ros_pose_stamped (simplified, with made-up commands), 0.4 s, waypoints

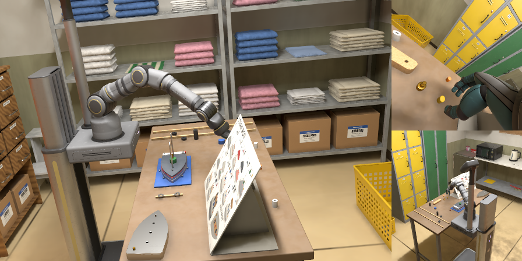R 620 -260 69, -1 1 -100, 97 -24 -1, 30, tips 13 18 104, 20 61 105, 6 61 105. Base. Camera 505 -1649 728, -2 93 -36, 100 -1 -9
pose: {position: {x: 0.6202, y: -0.2597, z: 0.0692}, orientation: {x: -0.789, y: -0.615, z: 0.001, w: 0.007}}
gripper: {position: 0.0302}
thumb: {thumb_x: 0.0125, thumb_y: 0.0179, thumb_z: 0.1042}
index: {index_x: 0.0200, index_y: 0.0607, index_z: 0.1051}
middle: {middle_x: 0.0055, middle_y: 0.0606, middle_z: 0.1054}
base: {forward: 0.0000, left: 0.0000, turn_left: 0.000}

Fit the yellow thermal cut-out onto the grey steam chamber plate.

pose: {position: {x: 0.6340, y: -0.2597, z: 0.0161}, orientation: {x: -0.790, y: -0.613, z: -0.001, w: 0.001}}
gripper: {position: 0.0303}
thumb: {thumb_x: 0.0127, thumb_y: 0.0186, thumb_z: 0.1043}
middle: {middle_x: 0.0056, middle_y: 0.0608, middle_z: 0.1054}
base: {forward: 0.0002, left: 0.0000, turn_left: 0.000}
